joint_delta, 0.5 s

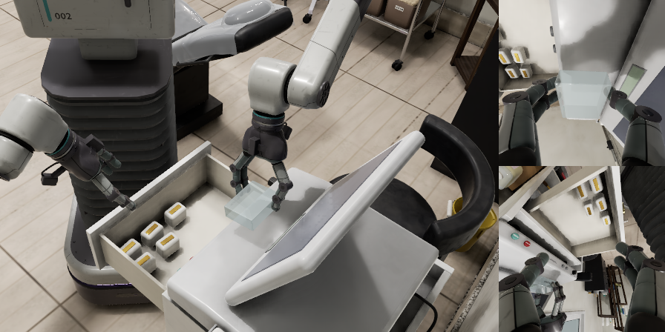R joints 77 29 -80 90 -83 69 33, 472 62 960, -15 50 -85, -93 -37 -6, 100, tips 0 -59 146, 12 58 147, -12 58 147. L joints -32 116 21 112 -86 46 81, 518 337 967, 34 -7 -94, 69 70 20, 64, tips 0 42 145, 12 -39 146, -12 -39 147. Torso joints 273. Camera 1142 205 1724, -68 12 -73, 10 99 7

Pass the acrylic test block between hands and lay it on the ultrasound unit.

R500500500501500500500501t500500500i500500500m500500500 L446514497478484446505485t500474494i500523496m500522496
